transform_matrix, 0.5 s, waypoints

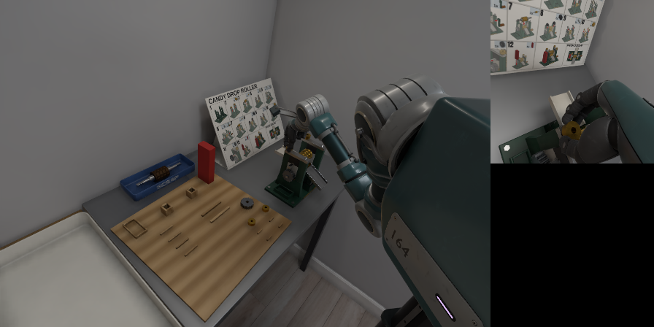R 30 -609 196, 2 0 -100, -20 -98 0, 16, tips 15 32 124, 24 60 124, 6 66 125, -10 41 57, -21 41 52. Base. Camera 351 145 703, -18 -78 -60, -98 14 11
matrix: 0.981 -0.196 0.016 0.030 -0.195 -0.981 -0.004 -0.609 0.017 0.001 -1.000 0.196; gripper: 0.016; thumb: 0.015 0.032 0.124; index: 0.024 0.060 0.124; middle: 0.006 0.066 0.125; ring: -0.010 0.041 0.057; little: -0.021 0.041 0.052
base: 0.000 0.000 0.000

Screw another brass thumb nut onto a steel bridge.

matrix: 0.825 -0.566 0.000 0.028 -0.566 -0.825 0.000 -0.609 0.000 0.001 -1.000 0.197; gripper: 0.001; thumb: 0.018 0.043 0.121; index: 0.023 0.057 0.123; middle: 0.006 0.056 0.122; ring: -0.010 0.043 0.055; little: -0.021 0.041 0.051
base: 0.000 0.000 -0.001
